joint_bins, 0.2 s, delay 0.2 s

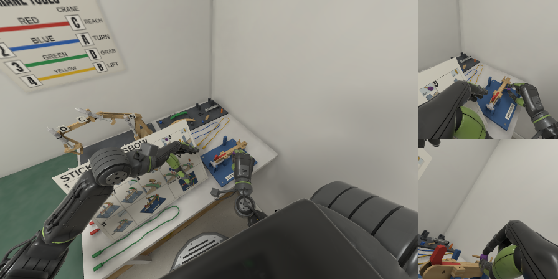R joints -32 11 -12 125 -95 -45 104, 375 -284 119, 80 -33 -50, 39 -36 85, 2, tips 15 33 124, 16 55 126, 7 45 63, -10 43 56, -22 41 51. L joints 41 23 -49 127 55 -72 60, 335 -79 224, -35 -58 -74, -86 51 1, 96, tips 15 12 123, 21 -106 124, 4 -106 125, -13 -107 122, -28 -104 102. Torso joints 457. Base. Head -24 49. Camera 92 -32 623, 60 -27 -75, -41 -91 0

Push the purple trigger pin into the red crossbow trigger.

142 123 103 104 117 84 150 0 128 128 128 128 128 128 128 128 128 128 128 128 128 128 128 128 128 128 128 128 128 128 255 128 128 128 128 128 128 128 128 128 128 128 128 128 128 128 128 128 128 128 128 128
